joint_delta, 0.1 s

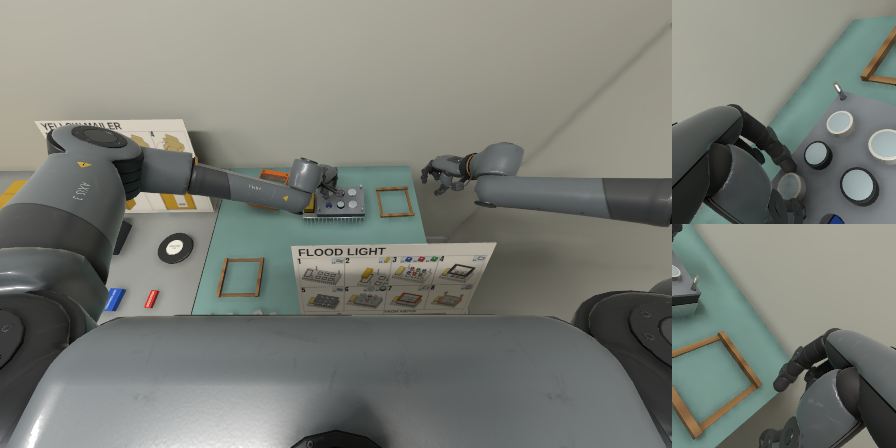R joints 60 86 -98 111 40 -18 51, 553 -303 127, 1 -1 -100, 91 41 0, 22, tips 17 20 123, 26 73 125, 6 44 75, -13 40 66. L joints 70 43 -106 97 22 -42 92, 573 24 68, 1 1 -100, -94 33 0, 13, tips 17 -25 123, 25 -65 125, 6 -45 64, -14 -43 56. Torso joints 752. Base. Head 0 62. Camera 115 0 688, 47 0 -88, 0 -100 0

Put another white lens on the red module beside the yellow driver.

R500500500500500500500499t500500500i500501500m500500499r500501499 L500499500499500500500503t500502500i500498500m500500500r500500500 B500500500 E500500
